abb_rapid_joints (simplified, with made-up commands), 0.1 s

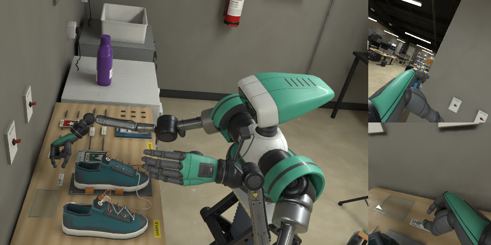R joints 57 30 -8 44 62 -59 1, 704 -368 55, 15 59 -79, 97 -24 1, 7, tips 15 31 125, 15 62 126, 6 44 74, -10 40 66, -21 39 59. L joints 55 43 2 127 55 -70 79, 496 192 510, 54 -80 -28, -82 -42 -39, 96, tips 15 12 123, 21 -106 124, 4 -106 125, -13 -107 122, -28 -104 102. Torso joints 253. Base. Camera 782 865 1062, -37 -77 -53, -93 35 15
T_ROB_R: MoveAbsJ [57.2,30.3,-8.1,43.7,62.3,-58.8,1.2], v10, fine, tool0;
T_ROB_R: g_MoveTo 6.6;
T_ROB_R: Set_thumb [15.2,31.1,124.6];
T_ROB_R: Set_index [15.5,61.9,125.6];
T_ROB_R: Set_middle [6.4,43.6,74.5];
T_ROB_R: Set_ring [-9.6,40.3,66.0];
T_ROB_R: Set_little [-21.4,39.1,59.3];
T_ROB_L: MoveAbsJ [54.9,43.1,2.0,126.8,54.8,-70.2,78.9], v10, fine, tool0;
T_ROB_L: g_MoveTo 96.0;
T_ROB_L: Set_thumb [15.0,12.0,123.1];
T_ROB_L: Set_index [21.1,-105.6,124.2];
T_ROB_L: Set_middle [4.0,-106.2,125.3];
T_ROB_L: Set_ring [-12.6,-106.9,121.5];
T_ROB_L: Set_little [-28.1,-104.4,102.2];
Set_torso [253.4];
Set_base [0.0,0.0,0.0];

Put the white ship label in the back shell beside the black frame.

T_ROB_R: MoveAbsJ [55.7,29.8,-8.3,45.5,61.8,-58.0,2.5], v80, fine, tool0;
T_ROB_R: g_MoveTo 6.5;
T_ROB_R: Set_thumb [15.2,31.0,124.6];
T_ROB_R: Set_index [14.9,62.4,125.8];
T_ROB_R: Set_middle [6.3,43.6,73.9];
T_ROB_R: Set_ring [-9.6,40.4,66.0];
T_ROB_R: Set_little [-21.0,38.9,60.2];
